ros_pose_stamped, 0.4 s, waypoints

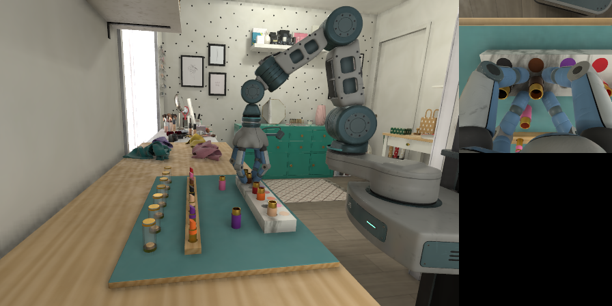R 439 -146 60, 0 0 -100, 54 84 0, 33, tips 0 -26 157, 26 0 158, 0 27 157, -26 0 157. Base. Camera 466 597 282, 5 -98 -20, -100 -5 2
pose: {position: {x: 0.4386, y: -0.1461, z: 0.0604}, orientation: {x: 0.282, y: 0.959, z: 0.001, w: 0.001}}
gripper: {position: 0.0335}
thumb: {thumb_x: 0.0000, thumb_y: -0.0256, thumb_z: 0.1573}
index: {index_x: 0.0260, index_y: 0.0000, index_z: 0.1578}
middle: {middle_x: 0.0000, middle_y: 0.0269, middle_z: 0.1570}
ring: {ring_x: -0.0258, ring_y: 0.0000, ring_z: 0.1574}
base: {forward: 0.0000, left: 0.0000, turn_left: 0.000}

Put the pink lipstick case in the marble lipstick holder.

pose: {position: {x: 0.4386, y: -0.1461, z: 0.0804}, orientation: {x: 0.282, y: 0.959, z: -0.002, w: 0.003}}
gripper: {position: 0.0375}
thumb: {thumb_x: 0.0000, thumb_y: -0.0288, thumb_z: 0.1572}
index: {index_x: 0.0281, index_y: 0.0000, index_z: 0.1577}
middle: {middle_x: 0.0000, middle_y: 0.0281, middle_z: 0.1569}
ring: {ring_x: -0.0280, ring_y: 0.0000, ring_z: 0.1576}
base: {forward: -0.0001, left: 0.0000, turn_left: 0.000}
